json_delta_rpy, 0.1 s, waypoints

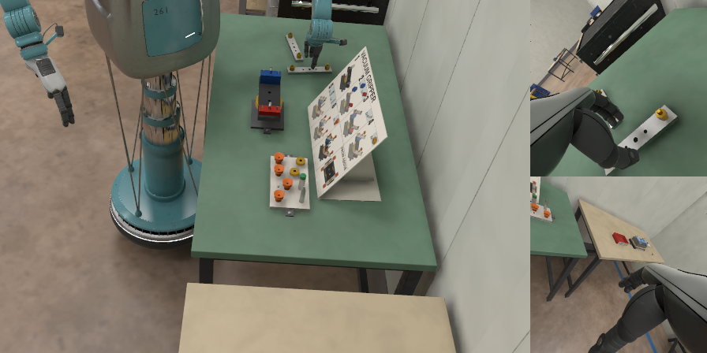R 338 -455 1153, 0 0 -100, 100 0 0, 96, tips 15 -12 123, 21 106 124, 4 106 125. L 243 492 905, 0 0 -100, 89 -46 0, 52, tips 15 -13 124, 22 -80 125, 4 -80 125. Base. Camera 1570 -794 2198, -53 45 -72, 58 81 8

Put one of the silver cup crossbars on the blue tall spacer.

{"right": {"position": {"x": 0.3, "y": -0.3, "z": -0.2}}, "left": {"position": {"x": -0.4, "y": 1.0, "z": -6.0}, "rotation": {"roll": 0.2, "pitch": -0.2, "yaw": 0.0}, "thumb": {"thumb_x": 0.1, "thumb_y": -0.2, "thumb_z": 0.0}, "index": {"index_x": 0.0, "index_y": -0.1, "index_z": 0.0}, "middle": {"middle_x": 0.0, "middle_y": 0.2, "middle_z": -0.1}}}
